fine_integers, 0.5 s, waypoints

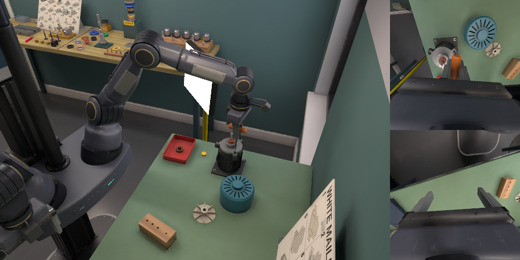R 318 -289 1081, 0 0 -100, 0 100 0, 110. L 531 384 1052, 0 0 -100, 4 -100 0, 16. Camera 841 -414 1751, -41 66 -63, 85 52 0
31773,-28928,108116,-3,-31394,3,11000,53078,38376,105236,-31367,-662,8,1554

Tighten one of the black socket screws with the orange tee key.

31772,-28913,108120,-3,-31404,3,11000,53048,38387,103727,-31372,-666,-9,0
